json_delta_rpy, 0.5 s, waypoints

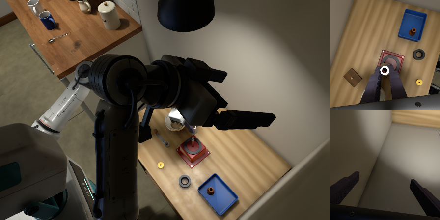R 554 -142 699, 77 -18 -62, 8 98 -18, 128. L 576 47 230, 14 -22 -97, -86 -51 0, 19. Base. Camera 325 -302 1092, 20 48 -85, 84 -53 -10

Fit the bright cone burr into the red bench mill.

{"right": {"position": {"x": -0.1, "y": 0.0, "z": 0.1}}, "left": {"position": {"x": -13.4, "y": -12.2, "z": -15.1}, "rotation": {"roll": -1.1, "pitch": -0.4, "yaw": -6.6}, "grip": 0.00}, "base": {"forward": 0.1, "left": 0.0, "turn_left": 0.0}}
